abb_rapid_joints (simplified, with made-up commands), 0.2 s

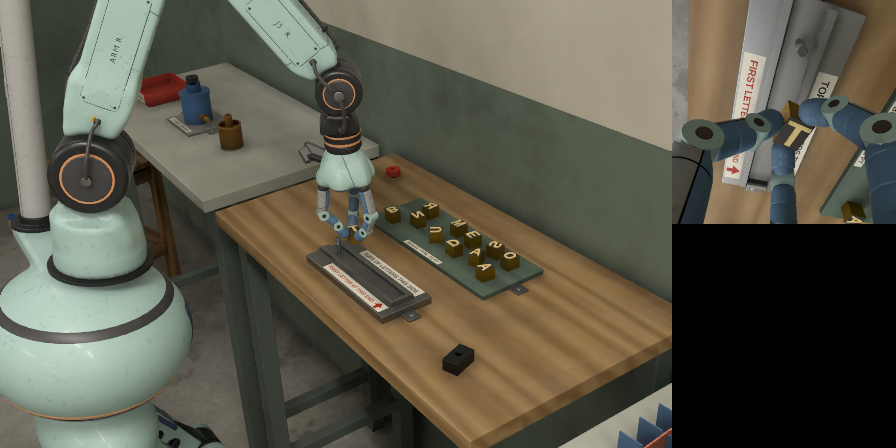R joints 26 11 126 6 35 -15, 325 -162 84, 0 0 -100, 96 -26 0, 18, tips 0 -9 146, 19 9 146, -18 10 146. Torso joints 269. Base. Camera -289 -1203 756, 43 76 -48, 85 -53 -8
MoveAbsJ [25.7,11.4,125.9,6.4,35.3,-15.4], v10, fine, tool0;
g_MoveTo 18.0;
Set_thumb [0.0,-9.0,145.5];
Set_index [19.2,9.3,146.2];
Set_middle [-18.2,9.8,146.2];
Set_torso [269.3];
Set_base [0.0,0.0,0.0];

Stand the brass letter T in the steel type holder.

MoveAbsJ [30.3,13.4,123.2,6.7,36.2,2.4], v200, fine, tool0;
g_MoveTo 3.0;
Set_thumb [0.0,-5.6,143.9];
Set_index [12.0,6.8,143.5];
Set_middle [-11.0,6.0,142.9];
Set_base [-0.1,0.0,0.0];
